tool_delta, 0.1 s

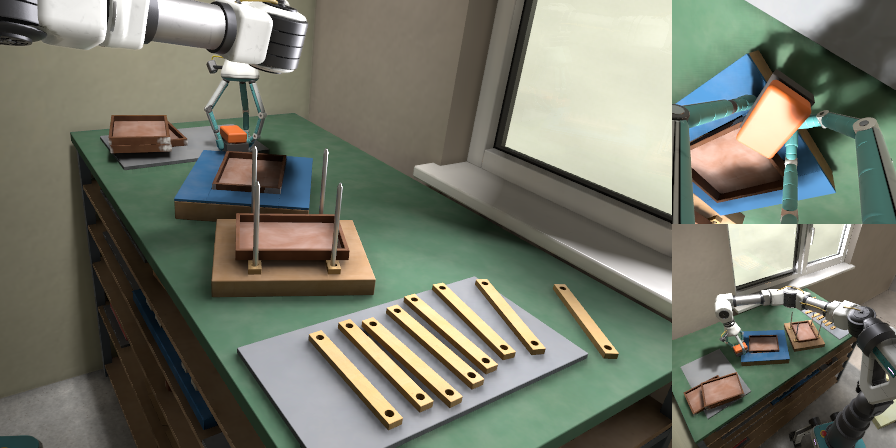R -185 431 1248, 3 98 -19, 87 7 50, 36, tips 0 -42 199, 4 15 194, -5 14 194. Base. Camera 1290, 4 44 90, 100 -8 0

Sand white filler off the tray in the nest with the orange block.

R507509499500500500485t500538491i497484496m508472491 B500500500
